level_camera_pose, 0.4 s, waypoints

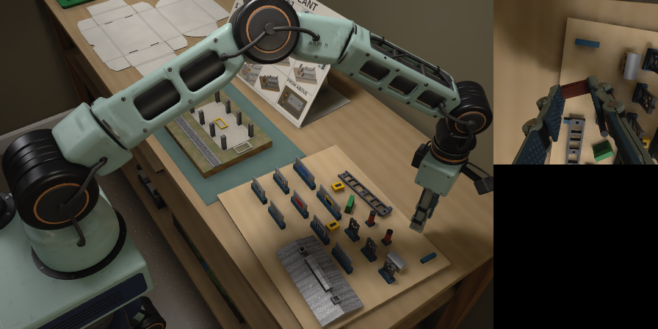R 339 782 584, 0 100 0, -61 0 -79, 33. Base. Camera 871, -2 73 68, 100 2 0
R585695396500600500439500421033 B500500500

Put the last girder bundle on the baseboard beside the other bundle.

R558691419500600500457500410000
